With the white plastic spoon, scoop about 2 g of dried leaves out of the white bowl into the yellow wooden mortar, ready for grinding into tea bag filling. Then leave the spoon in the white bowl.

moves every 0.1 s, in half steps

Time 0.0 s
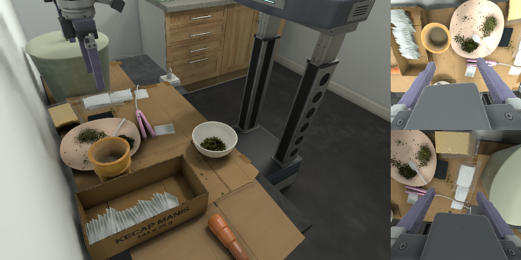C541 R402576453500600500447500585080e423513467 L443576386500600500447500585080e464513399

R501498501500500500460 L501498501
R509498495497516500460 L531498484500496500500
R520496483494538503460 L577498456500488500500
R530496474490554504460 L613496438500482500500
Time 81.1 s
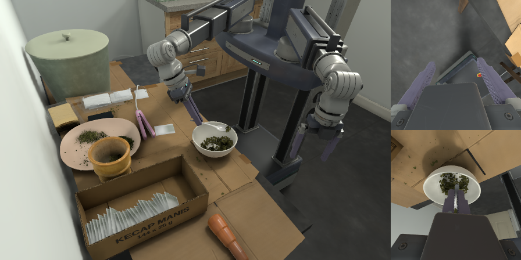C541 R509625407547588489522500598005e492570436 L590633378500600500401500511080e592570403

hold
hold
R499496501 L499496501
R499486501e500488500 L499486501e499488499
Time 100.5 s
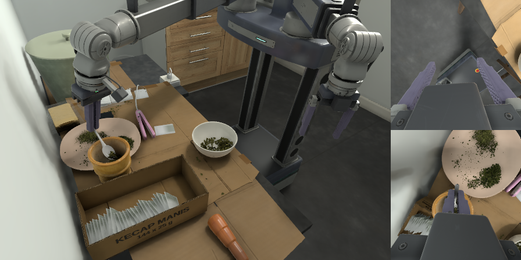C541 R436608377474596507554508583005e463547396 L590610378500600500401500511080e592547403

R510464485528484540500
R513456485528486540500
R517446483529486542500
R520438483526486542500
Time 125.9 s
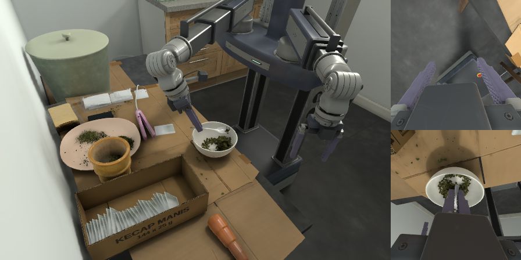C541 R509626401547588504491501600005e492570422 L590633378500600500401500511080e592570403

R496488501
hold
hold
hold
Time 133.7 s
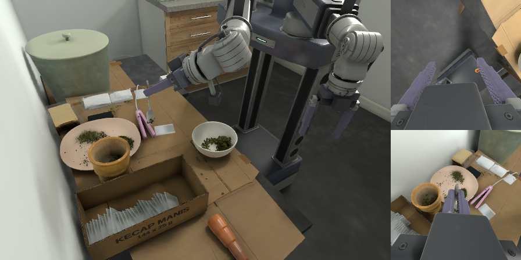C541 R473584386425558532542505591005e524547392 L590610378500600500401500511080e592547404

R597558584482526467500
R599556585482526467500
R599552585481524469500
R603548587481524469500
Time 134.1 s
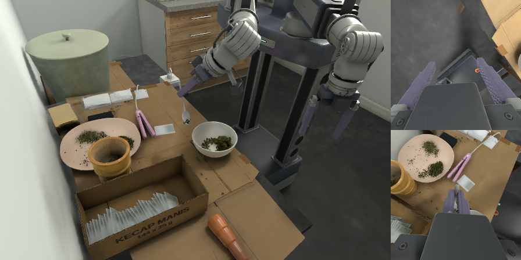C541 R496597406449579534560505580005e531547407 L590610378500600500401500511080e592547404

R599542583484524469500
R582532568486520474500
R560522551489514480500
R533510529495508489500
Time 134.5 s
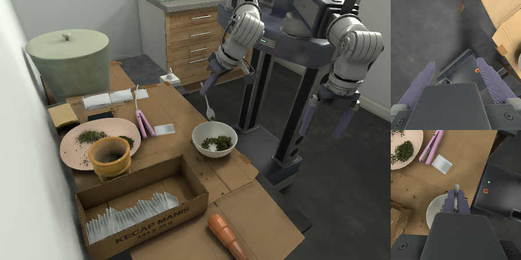C541 R512603419466589532570501572005e536547423 L590610378500600500401500511080e592547404

hold
hold
hold
hold
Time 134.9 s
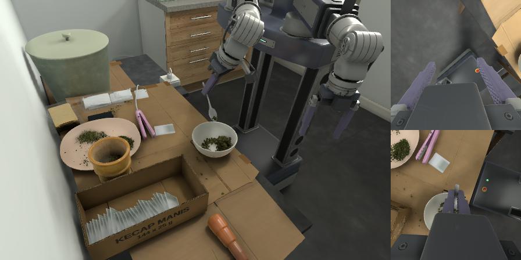C541 R513603419467589532570500571005e536547424 L590610378500600500401500511080e592547404

hold
hold
R497498503
hold
R497498503
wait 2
R499500501
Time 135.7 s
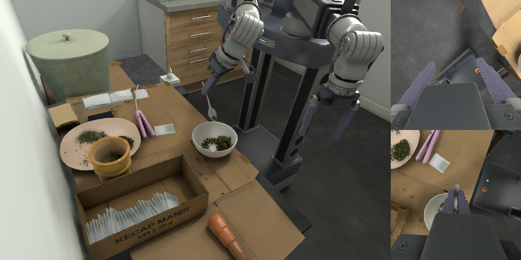C541 R512603419467589532570500571005e536547424 L590610378500600500401500511080e592547404

R499508501e500508500 L499506501e500508497
R499522501e500524500 L499522501e500524497
R499540501e499538501 L499538501e500538497
R499552501e499546504 L499552501e499546499
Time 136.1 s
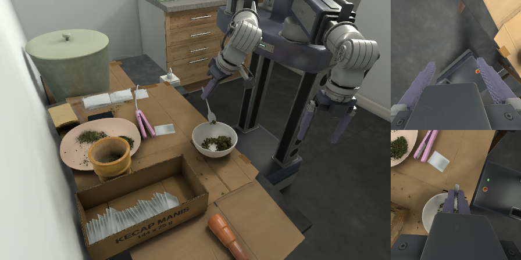C541 R512609419468589532570500571005e536552424 L590616378500600500401500511080e592552404

R499560501e494548508 L499560501e499548499
R499558501e497548506 L499558501e500548497
R499556501e499546504 L499558501e500546497
R499554501e500546503 L499556501e500546497
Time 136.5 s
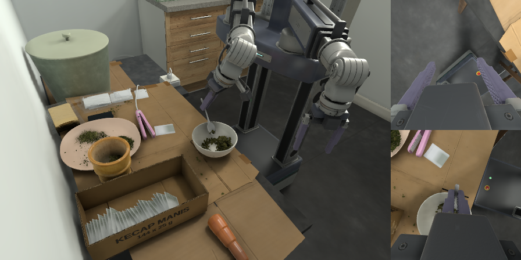C541 R512620419469590531570500571005e535562425 L590626378500600500401500511080e592562403

R499550501e500546500 L499554501e501546499
R499540501e506546494 L499544501e501546499
R500522500e504528496
hold
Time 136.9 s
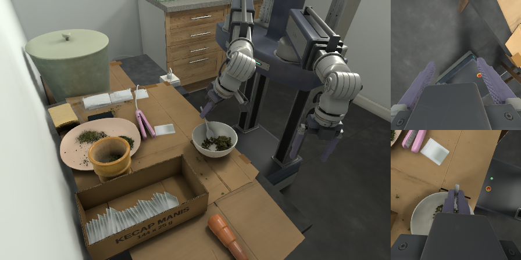C541 R512626419467589532570500571005e536571424 L590633378500600500401500511080e592571403

R500496503
hold
hold
hold
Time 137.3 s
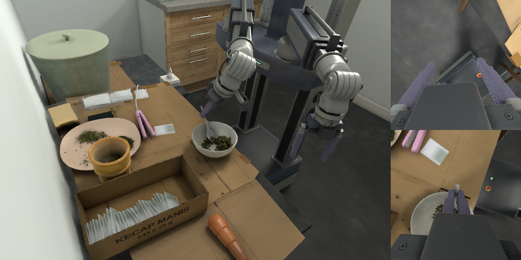C541 R512626419467589532570500571005e536570424 L590633378500600500401500511080e592570403

R499504501497500497500
R500508500493500493500
R500510500492500491500 L499498501
R500510500490500490500
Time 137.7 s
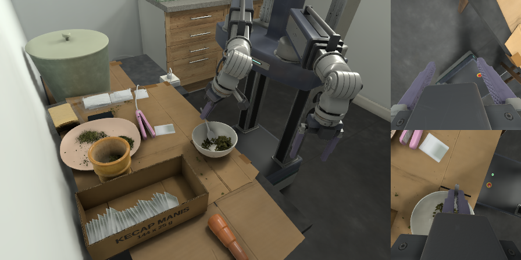C541 R512628419472592528570500571005e535570426 L590633378500600500401500511080e592570403

R500510500490500490500
R500510500489500491500
R501508499490500490500
R501506499492500491500
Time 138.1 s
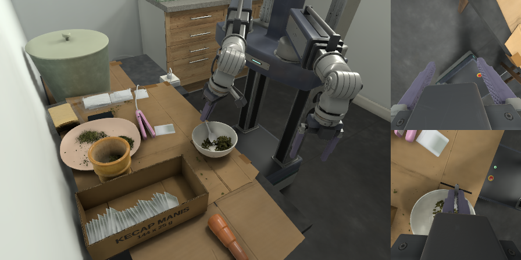C541 R513630418478595521570500571005e532570430 L590633378500600500401500511080e592570403

R503504497493500493500
R504504496494500494500
R504502496494500494500
R504502496494500494500
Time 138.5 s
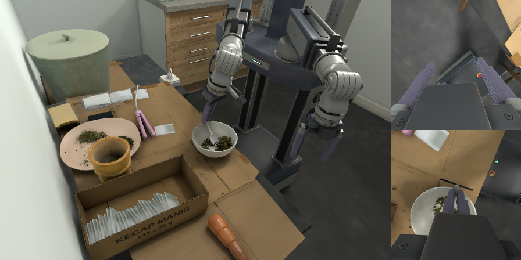C541 R514631418482597518570500571005e530570431 L590633378500600500401500511080e592570403

R504502496494500494500
R504502496496500496500
R501502496496500496500
R503502494496500496500
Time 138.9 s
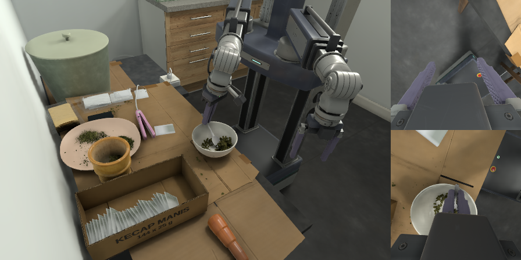C541 R515632416485598514570500571005e529570432 L590633378500600500401500511080e592570403

R503502494494500494500
R503502494493500496500
R501502496492500494500
R500502497492500491500
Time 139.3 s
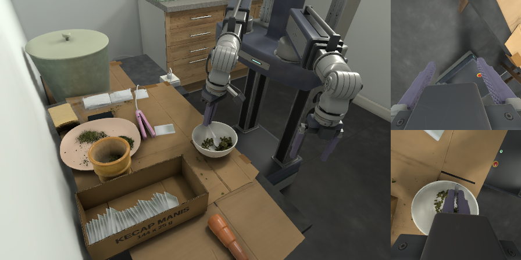C541 R515632415489599510570501571005e528570433 L590633378500600500401500511080e592570403

R500502497492500491500
R500502497492500491500
R501502496492500491500
R501500496492500491500
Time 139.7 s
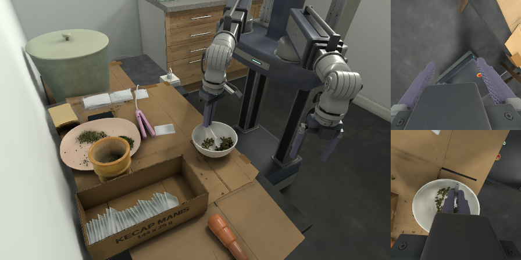C541 R516633414496600504570500571005e525570436 L590633378500600500401500511080e592570403

R500500497493500493500
R500500497493500493500
R501500496493500493500
R500498494493500493500
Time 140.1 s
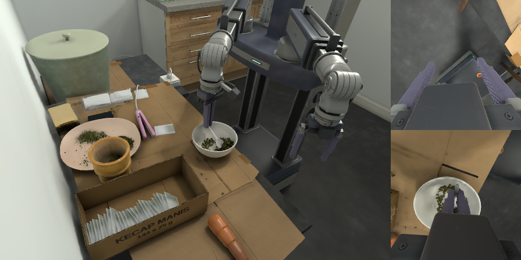C541 R516633413501600499570500571005e523570438 L590633378500600500401500511080e592570403

R500498494493500493500
R500498497493500493500
R500498497493500493500
R500498497494500494500
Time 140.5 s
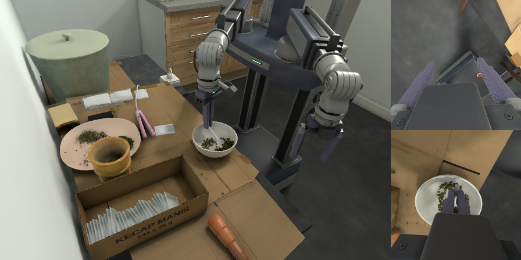C541 R516633412505600495570500571005e520570439 L590633378500600500401500511080e592570403

R501498496494500494500
R501496496493500493500
R500496497493500493500
R499496499492500494500
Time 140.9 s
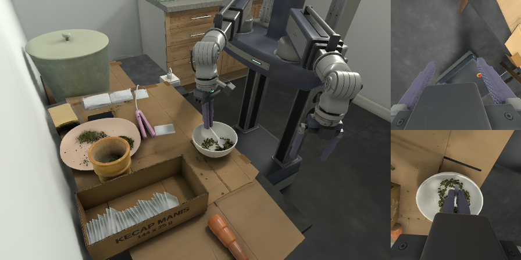C541 R517632411510599490570500571005e518570441 L590633378500600500401500511080e592570403

R497496497492500494500
R499496499493500493500
R499496499493500493500
R499496499493500493500
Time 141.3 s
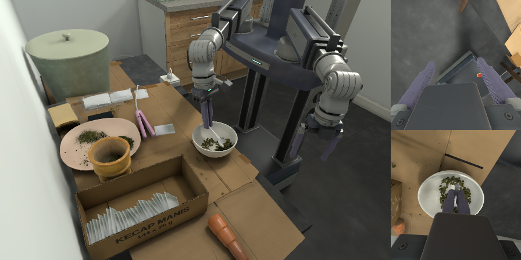C541 R516632410514598485570500571005e516570443 L590633378500600500401500511080e592570403

R499494499494500494500
R500494500493500493500
R499492501490500490500
R497488503488500487500
